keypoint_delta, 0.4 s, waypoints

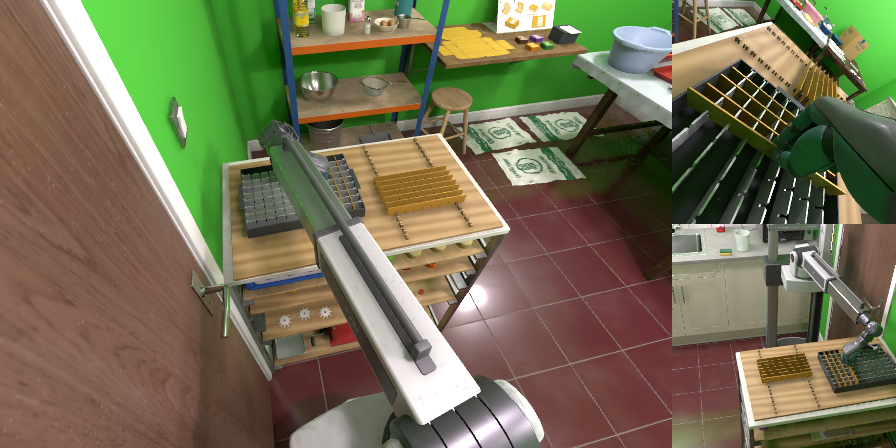R -60 724 782, 1 100 0, 97 -1 22, 0, tips 15 41 122, 24 54 121, 7 54 123, -8 29 64, -17 31 57. Base. Head -10 50. Camera 1673, 0 77 64, 100 0 0

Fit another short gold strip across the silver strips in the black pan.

R500506499501500503501500502t500499500i500501500m500501500r500500499l501500501 B500500500
